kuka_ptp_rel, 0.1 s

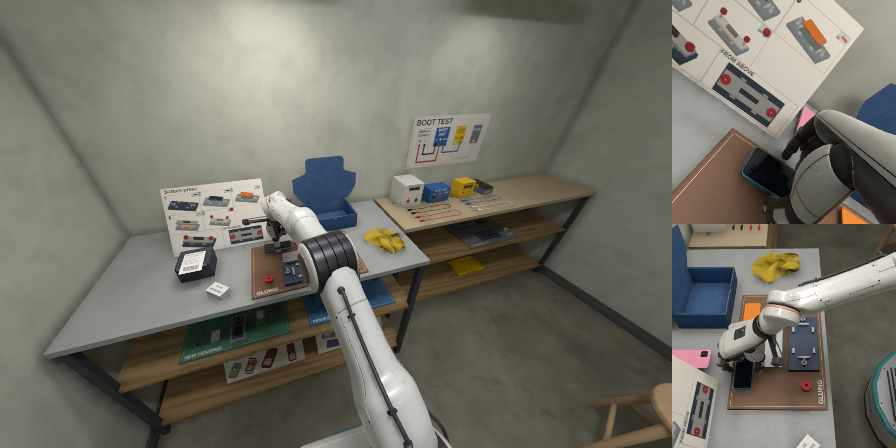R joints -14 49 57 -22 44 5, 871 195 41, -1 0 -100, 100 6 -1, 43, tips 21 22 177, 22 111 178, 8 62 106, -14 58 94, -30 56 85. Torso joints 391. Camera 29 135 677, 81 -21 -55, -25 -97 0

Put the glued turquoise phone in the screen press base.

PTP_REL {A1 0.01, A2 0.09, A3 0.14, A4 0.03, A5 -0.26, A6 0.13}
GRIP(43.3)
